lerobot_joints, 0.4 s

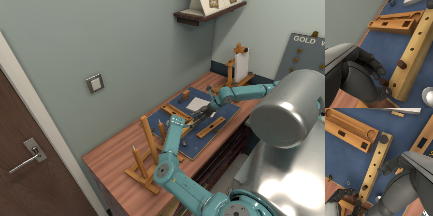R joints 64 65 -67 117 67 -56 160, 521 -208 952, 47 80 -37, 11 -48 -87, 96, tips 15 -12 123, 23 102 126, 6 106 125. L joints 69 -3 -70 62 34 -63 37, 584 -92 867, 0 0 -100, -89 46 0, 25, tips 15 -27 125, 23 -67 125, 6 -67 125. Torso joints 297. Base. Camera 72 460 1696, 56 -53 -64, -72 -69 -6
{"right_j1.pos": 64.2, "right_j2.pos": 64.6, "right_j3.pos": -66.5, "right_j4.pos": 117.0, "right_j5.pos": 66.7, "right_j6.pos": -56.0, "right_j7.pos": 160.0, "right_grip.pos": 100, "right_thumb_x.pos": 15.0, "right_thumb_y.pos": -12.2, "right_thumb_z.pos": 122.8, "right_index_x.pos": 23.1, "right_index_y.pos": 101.6, "right_index_z.pos": 125.6, "right_middle_x.pos": 6.2, "right_middle_y.pos": 106.4, "right_middle_z.pos": 125.3, "left_j1.pos": 69.1, "left_j2.pos": -3.2, "left_j3.pos": -70.3, "left_j4.pos": 62.3, "left_j5.pos": 34.2, "left_j6.pos": -62.7, "left_j7.pos": 36.7, "left_grip.pos": 27, "left_thumb_x.pos": 14.8, "left_thumb_y.pos": -26.7, "left_thumb_z.pos": 124.6, "left_index_x.pos": 23.4, "left_index_y.pos": -67.2, "left_index_z.pos": 125.3, "left_middle_x.pos": 6.5, "left_middle_y.pos": -67.1, "left_middle_z.pos": 124.9, "t1.pos": 297.2, "forward.pos": 0.0, "left.pos": 0.0, "turn_left.pos": 0.0}

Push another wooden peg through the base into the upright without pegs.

{"right_j1.pos": 64.3, "right_j2.pos": 64.6, "right_j3.pos": -66.5, "right_j4.pos": 117.0, "right_j5.pos": 66.8, "right_j6.pos": -56.1, "right_j7.pos": 160.0, "right_grip.pos": 100, "right_thumb_x.pos": 15.1, "right_thumb_y.pos": -11.7, "right_thumb_z.pos": 123.3, "right_index_x.pos": 23.5, "right_index_y.pos": 105.8, "right_index_z.pos": 123.8, "right_middle_x.pos": 6.3, "right_middle_y.pos": 106.6, "right_middle_z.pos": 125.2, "left_j1.pos": 70.2, "left_j2.pos": -2.9, "left_j3.pos": -73.0, "left_j4.pos": 61.6, "left_j5.pos": 35.8, "left_j6.pos": -61.0, "left_j7.pos": 38.1, "left_grip.pos": 26, "left_thumb_x.pos": 15.0, "left_thumb_y.pos": -26.9, "left_thumb_z.pos": 123.8, "left_index_x.pos": 23.4, "left_index_y.pos": -67.2, "left_index_z.pos": 125.2, "left_middle_x.pos": 6.4, "left_middle_y.pos": -67.2, "left_middle_z.pos": 124.9, "t1.pos": 296.4, "forward.pos": 0.0, "left.pos": 0.1, "turn_left.pos": 0.0}
